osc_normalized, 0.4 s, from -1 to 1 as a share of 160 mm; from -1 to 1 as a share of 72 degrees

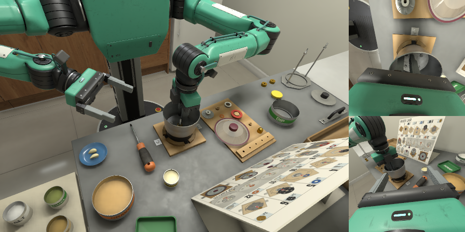R 510 -168 181, 63 73 -26, 76 -65 0, 110. L 538 23 73, 0 0 -100, 99 -11 0, 15. Base. Camera 906 -230 550, -58 35 -74, 46 89 6

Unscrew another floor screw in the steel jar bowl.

[0.000, 0.000, 0.000, 0.000, 0.000, 0.000, -1.00, 0.000, 0.001, 0.003, -0.003, 0.004, -0.659, 0.73, 0.000, 0.000, 0.000]
